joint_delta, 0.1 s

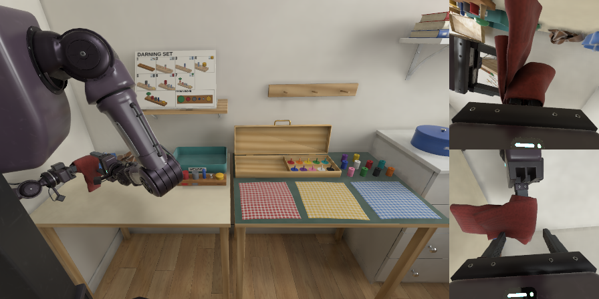R joints -16 20 -23 90 -16 26 -86, 448 -37 1004, 73 68 0, 0 0 100, 79. L joints -13 -9 10 80 -59 8 168, 461 11 1005, 68 -73 0, 72 67 -21, 9. Torso joints 945. Base. Camera -467 -350 1482, 84 -26 -48, -30 -95 -2

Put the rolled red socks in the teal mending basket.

R532479486477502482497497 L500500500500500500500501 B500500500
